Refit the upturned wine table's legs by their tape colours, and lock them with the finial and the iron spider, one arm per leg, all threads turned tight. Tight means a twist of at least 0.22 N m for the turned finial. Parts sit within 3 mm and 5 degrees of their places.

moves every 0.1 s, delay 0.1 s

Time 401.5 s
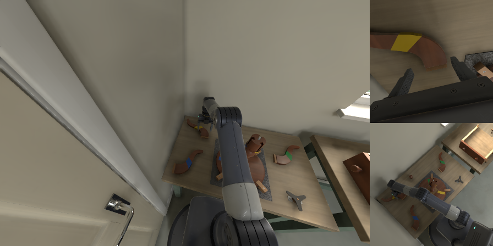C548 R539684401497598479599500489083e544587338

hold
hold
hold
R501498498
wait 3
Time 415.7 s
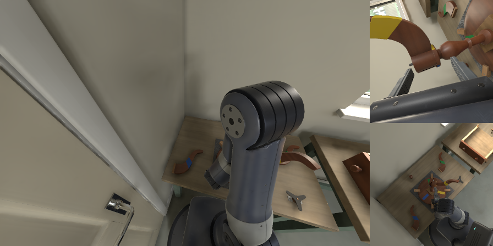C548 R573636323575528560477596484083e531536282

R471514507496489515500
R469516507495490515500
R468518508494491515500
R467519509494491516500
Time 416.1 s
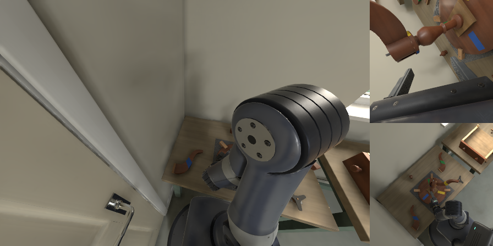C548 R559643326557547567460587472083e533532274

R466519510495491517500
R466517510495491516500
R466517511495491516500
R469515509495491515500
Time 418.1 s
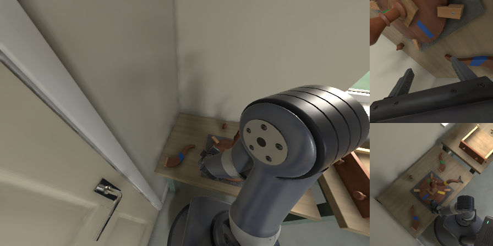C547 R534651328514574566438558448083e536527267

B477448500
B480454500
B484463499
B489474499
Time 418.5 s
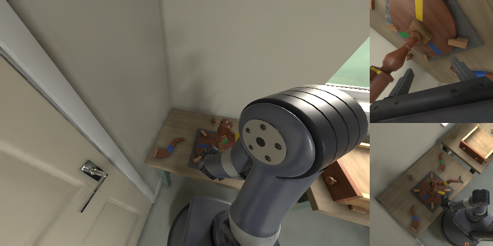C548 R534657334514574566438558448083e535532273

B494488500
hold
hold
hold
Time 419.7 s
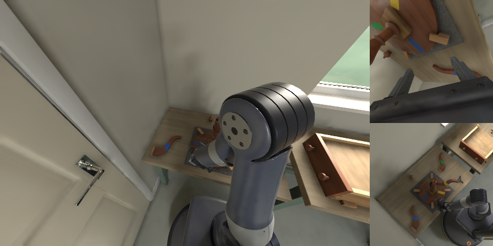C548 R507662342493583556445544429083e524534283

R450517516491486507500
R450517516490486506500
R451517515489486505500
R449515516489485505500
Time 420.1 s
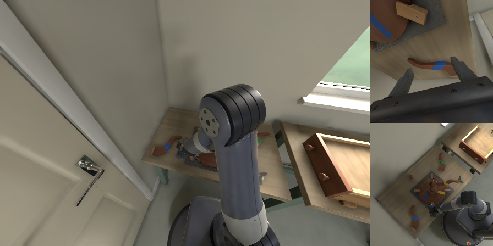C548 R486671349476589540459527413083e517541294

R449511516489486505500
R449508516488486505500
R450506515489486505500
R454506512490487505500
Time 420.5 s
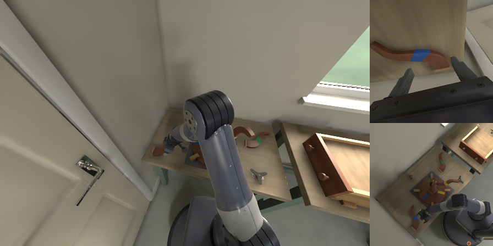C548 R463676356464592517477509403083e509552303

R462508509492489504500
R473512506495493503500
R484513502498497502500
R493508500
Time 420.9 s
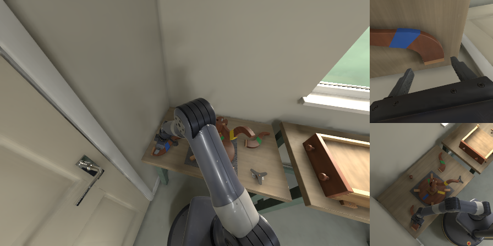C548 R454682358459591504489500401083e507563310

R499502500500500501500
hold
hold
hold
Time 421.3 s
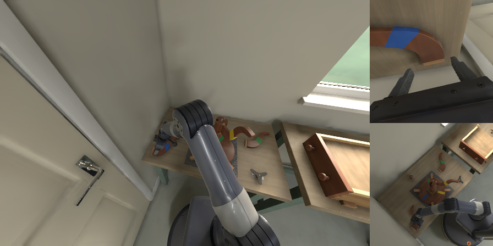C548 R453683359458591504489500401083e506563310

hold
R500499499
R500498499
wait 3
R501507497
R501515496500499500500
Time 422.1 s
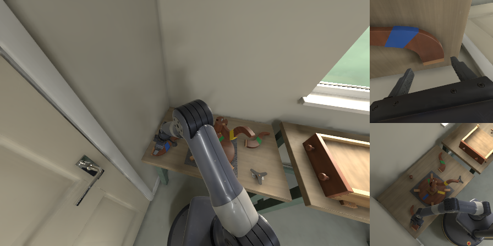C548 R453684358458591504490500401083e506564311

R500519497
R498518498
R497517499
R497514500
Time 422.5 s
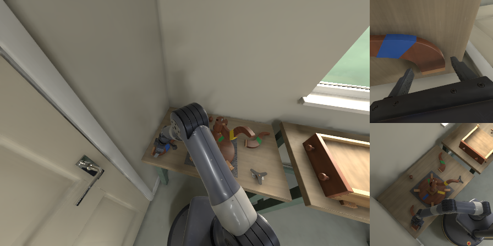C548 R452692357458591504490500400083e504570313

R498510500
R499506499
hold
hold
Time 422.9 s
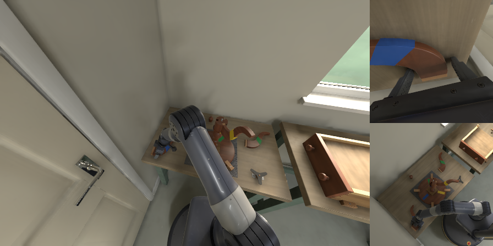C548 R451695358458591504490500400083e503572314

R501500499500500500460
R501500499500500500460
R500500499500500500460
R500500499500500500460
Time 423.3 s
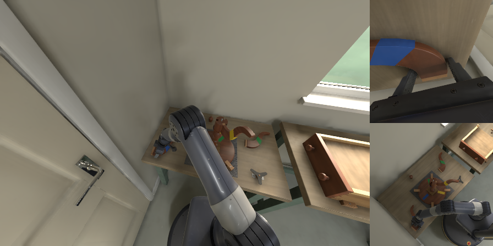C548 R451695358458591504490500400062e502572314

R500500499500500500460
R501500499500500500490
R501500499500500500490
R501500499500500500490
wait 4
R501490500
R501479501
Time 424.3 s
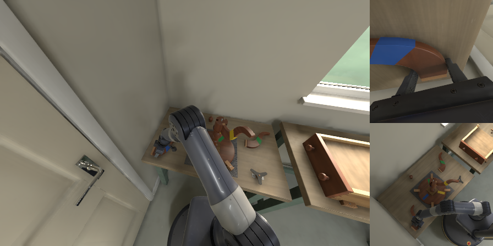C548 R451695358458591504490500400062e503572314

R504468505501498502500
R509462510502497503500
R514457515504495504500
R518455518505493505500
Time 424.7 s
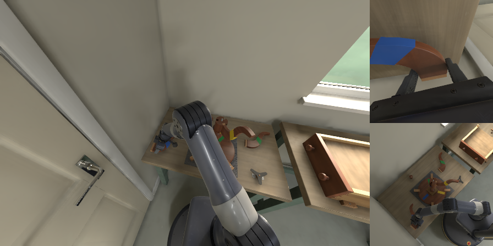C548 R451682364455589505493502400062e506563313

R521456519505493506500
R523455520506493507500
R524457518507492507500
R526457517508492507500
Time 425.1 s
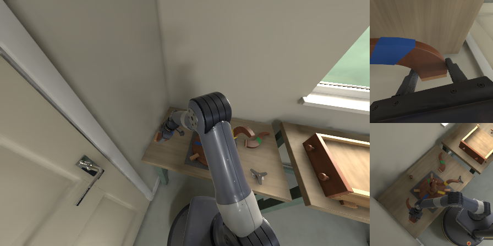C548 R463662370446584507504510401062e521553308

R528458516509492507500
R529458515510491507500
R530459513511491507500
R532459512512491508500
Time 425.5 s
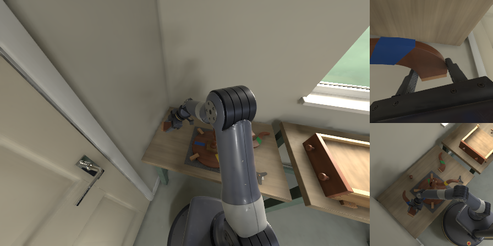C548 R475644377437577510515525404062e532547304

R534461510512491508500
R536462508513491507500
R536465506514491507500
R536468505514491508500
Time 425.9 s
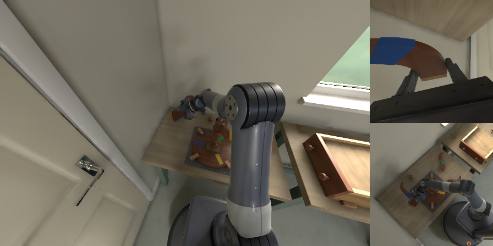C548 R490627381427567514524545414062e542542300

R537471504515491507500
R537473502516492507500
R536477500515493507500
R536480500515493507500
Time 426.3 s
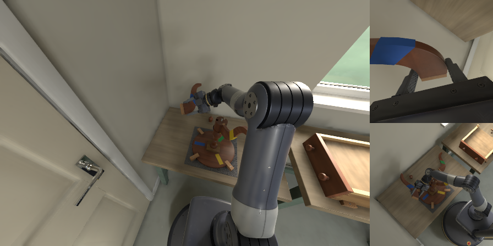C548 R506615383418554518528565430062e550541298

R538482499516494507500
R538485498516495507500
R537488497516495507500
R537490497517496506500
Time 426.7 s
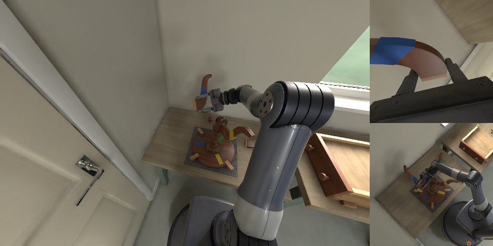C548 R522608383411540522525583450062e559542298

R538492496517497506500
R538494495517498507500
R538496495517499507500
R537497493517499506500
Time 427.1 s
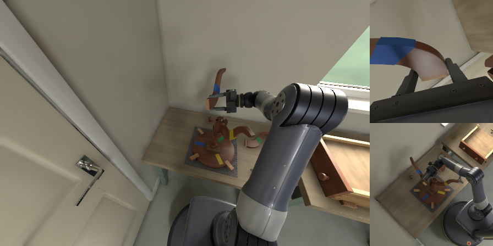C548 R539605381407525527518595474062e568545299

R537499492517500506500
R536502492517501506500
R530509493515502505500
R524515494512502503500
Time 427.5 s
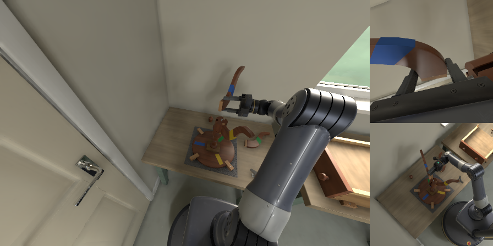C548 R555606379406509532509600499062e577550301

R515519495507501502500
R505518497
R500511499
hold
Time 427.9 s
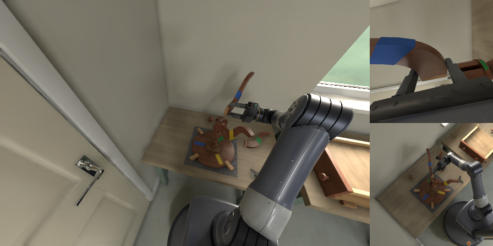C548 R560613377406503534506600507062e581554304

R500500499
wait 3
R499499499
hold
R499499498
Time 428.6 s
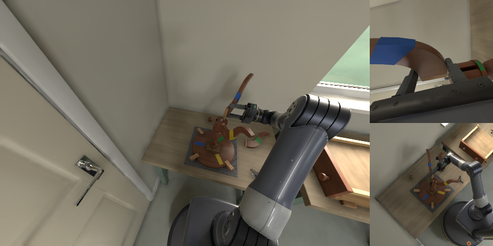C548 R560614377406504534507600507062e581555304

hold
hold
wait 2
R499501498500501499500
R498502497
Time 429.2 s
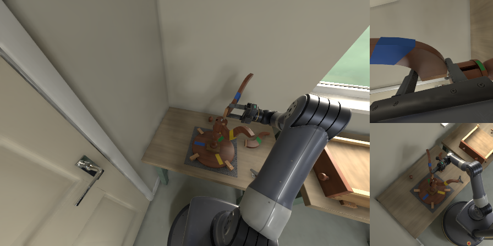C548 R560614377406504534507600507062e581554304

R498502496
R499503497
R500503499
R500504499
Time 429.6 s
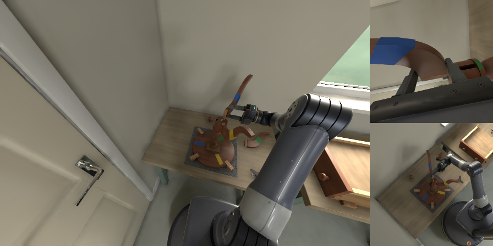C548 R559615376406505534507599507062e581554304

R500504499
R500504499
R500503499
R500503499
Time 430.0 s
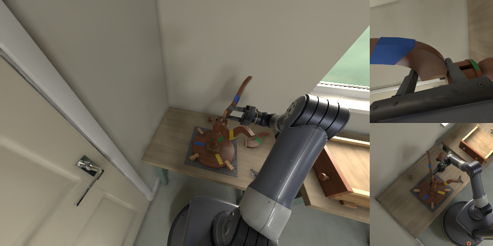C548 R559618376406505534507599507062e582555304

R500503499
R500503499
R500504499
R500504499
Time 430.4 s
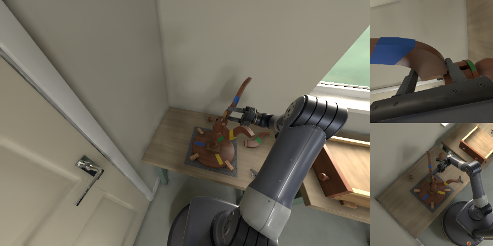C548 R559619376406505534508599507062e582556305

R499503499
R499503499
R500504499
R500504499
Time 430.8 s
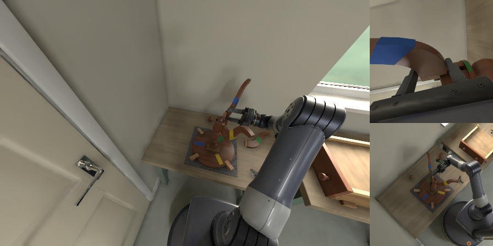C548 R559621376406505534507599507062e582557306

R500504499
R500504499
R500504499
R500504499
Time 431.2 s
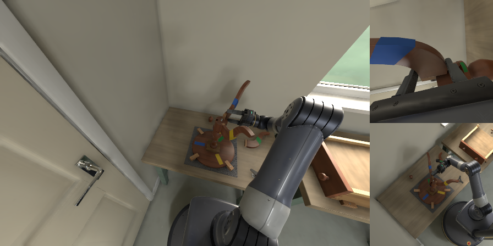C548 R559623376406505534507599507062e583558307

R500505499
R500505499
R500504499
R500504499
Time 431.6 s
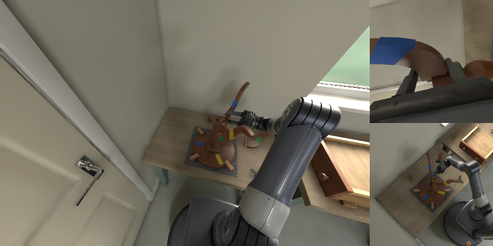C548 R559626376406505534507599507062e584560308

R500504499
R500504499
R500504499
R500505499
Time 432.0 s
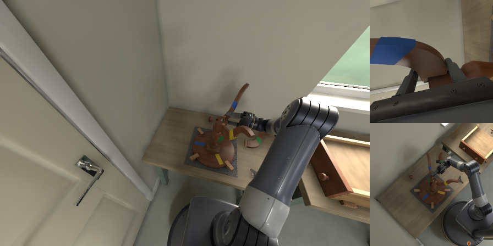C548 R559628376406505534508599507062e584561309

R500505499
R500504499
R500504499
R500504499
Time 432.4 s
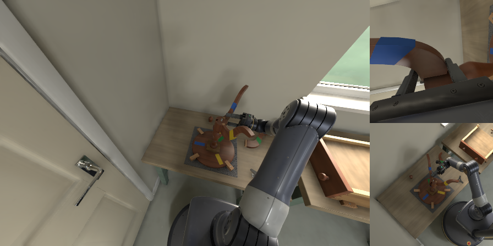C548 R559631376406505534508599507062e585563310

R500505499
hold
R500501499
R500500499
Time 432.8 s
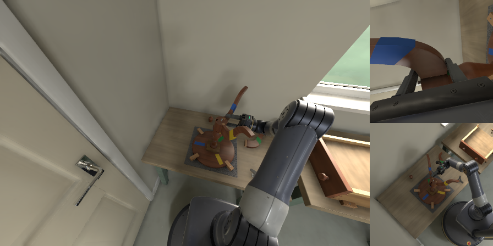C548 R559632376406505534507599507061e585563310

hold
hold
R500500499501500500517
hold
R500500499
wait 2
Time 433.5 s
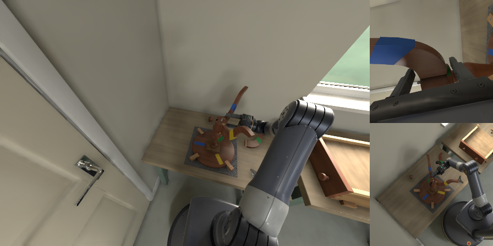C548 R559632376406504535507599507079e585564310

hold
R505499496499500499500
R512498490499500498500
R513496488497500496500
R508495491493499492500
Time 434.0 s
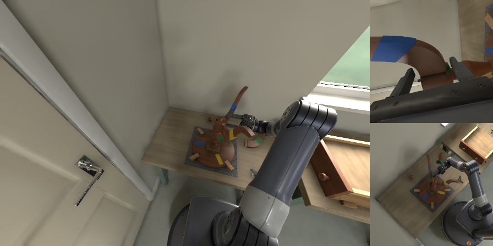C548 R563632373406507534509599506079e587562307

R501494495491499489500
R496493498490500487500
R494493499490501486500
R494492499490502485500
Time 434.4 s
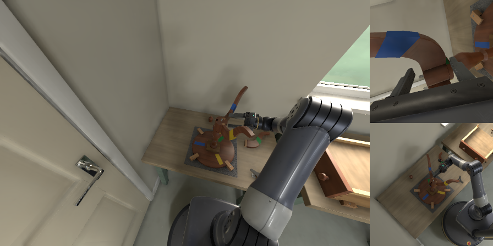C548 R563629372409527532526596492079e581553302

R495492500490503484464
R496492500491503484500
R497492500492504485500
R498492500492505484500
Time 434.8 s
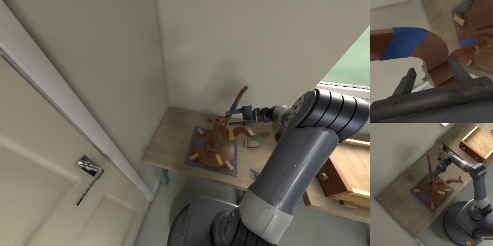C548 R561626372420552530547585478063e573544295

R499492501493506484500
R499493501493506484500
R500494501493506484500
R500494501494507484500
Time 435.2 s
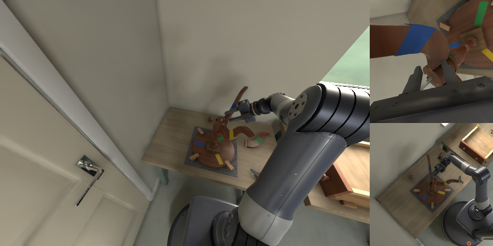C548 R561623373438573529563568464043e564537289

R500495501494507485500
R499495501493506485500
R498495501492506484500
R497495500492506484500
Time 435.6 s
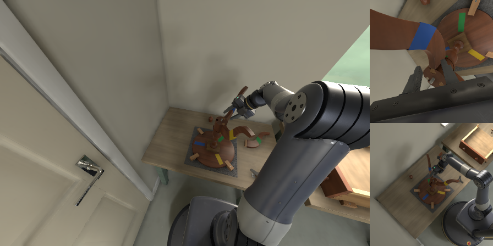C548 R561621374460588526573548451043e558534285

R497495500492506485500
R498494500492506485500
R498493500493506484500
R499493500494507484500
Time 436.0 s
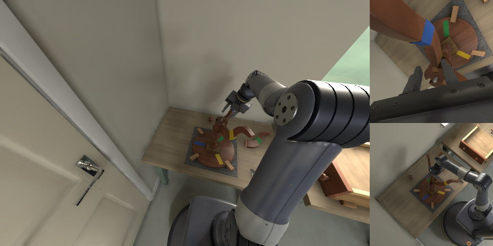C548 R559618374483597517576524440043e552534285

R500494501496508485500
R502497502497507487500
R503504503498505490500
R503511502499504493500
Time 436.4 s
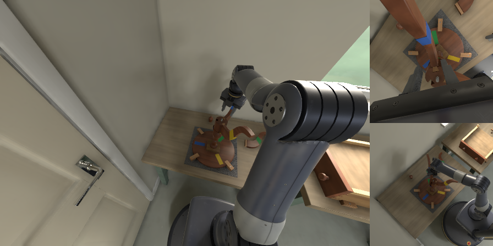C548 R559617376506599512573504431043e549535287

R502511501500502496500
R501506500
hold
hold
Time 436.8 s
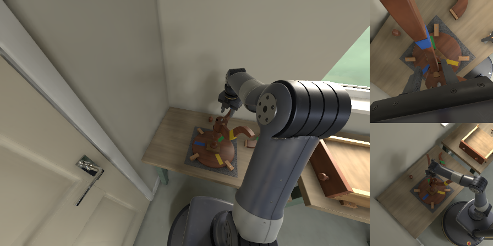C548 R560621376512599512571500430043e548535289

hold
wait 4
R502505499
R504512499500501501500
R504515499
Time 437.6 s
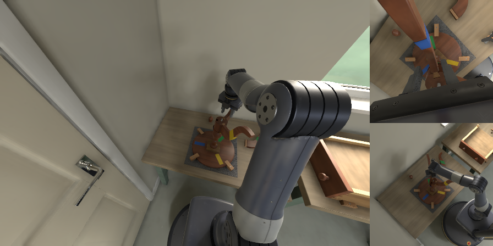C548 R561622376511599512571500429043e549536290

R503514500
R502512501
R501512500
R501509500
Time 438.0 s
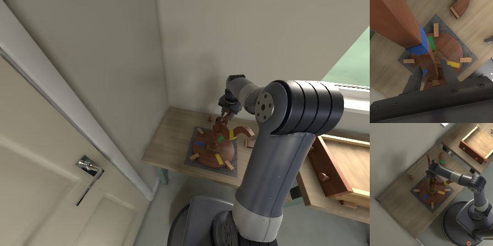C548 R562629377511599511570501429043e549537292

R501504500
R501501499
hold
R500499499500500500460
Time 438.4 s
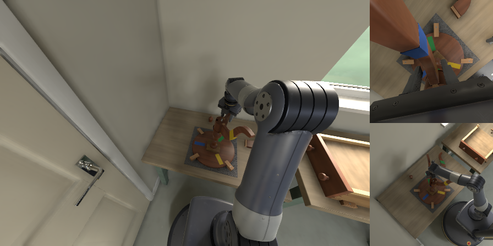C548 R562631377511599511570501429043e549537293

R500499499500500500460
R500500499500500500460
hold
hold
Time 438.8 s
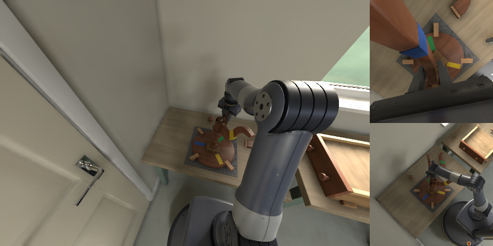C548 R562631377511599511570500429019e549537293

R501499499
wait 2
R501496499
R501492499
R501486499
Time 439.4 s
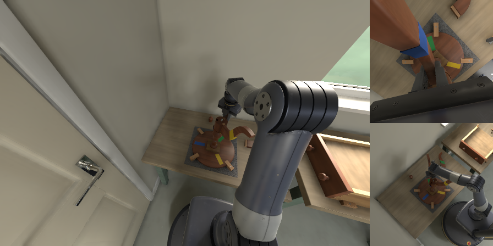C548 R562630377511599511570500429018e549537292

R501482499
R501479499
R501477499
R501476499
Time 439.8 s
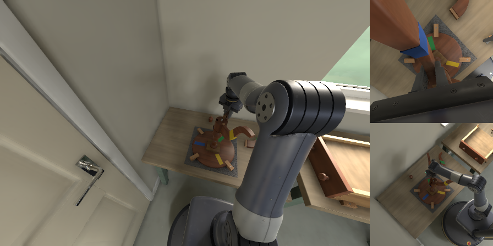C548 R562622377511599511570500429018e549536290

R500475499500499500500
R499478499500494500500
R497481499501489500500
R496488499501485500500
